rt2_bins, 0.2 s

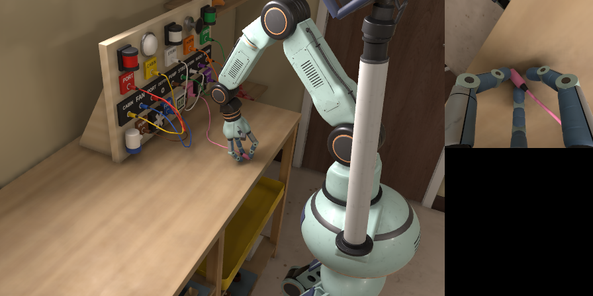R 340 -124 18, -32 -7 -94, 93 19 -33, 26, tips 0 -21 146, 18 10 146, -18 10 146. Base. Camera -104 1043 877, 34 -76 -56, -90 -44 4

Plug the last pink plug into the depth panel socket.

0 128 128 128 128 128 128 215 128 128 128 125 126 128 131 126 128 128 128 128
